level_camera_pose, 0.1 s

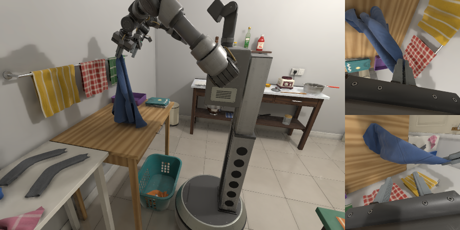R -276 112 1240, -30 78 -55, 5 -56 -83, 50. L -321 106 1052, -49 79 36, -84 -54 6, 3. Base. Camera 714, 1 42 91, 100 -2 0
R431528560470578445505444417050 L420526513451579536416446506003 B500500500

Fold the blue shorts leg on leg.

R437527567463573442519445419050 L419521515446579529420441509000
